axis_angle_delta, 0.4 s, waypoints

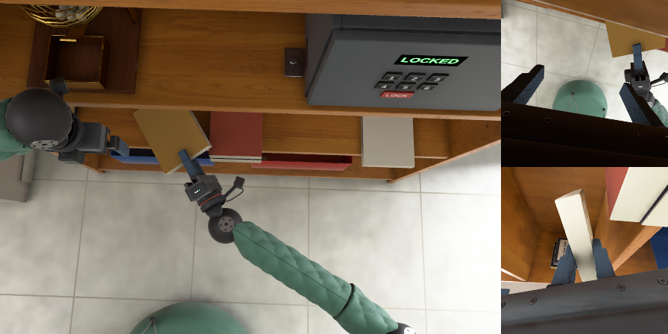R 719 -35 582, 85 53 -1, 15 -26 -95, 24. L 680 114 791, 0 0 -100, 0 -100 0, 110. Camera 520 -206 1550, 18 1 -98, 3 -100 0

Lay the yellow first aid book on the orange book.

right position: 0.0 0.0 2.0; rotation: 0.88 0.48 -0.01 16.2; gripper: 0.0
left position: 0.0 0.0 0.0; rotation: 0.09 -0.99 -0.09 0.1
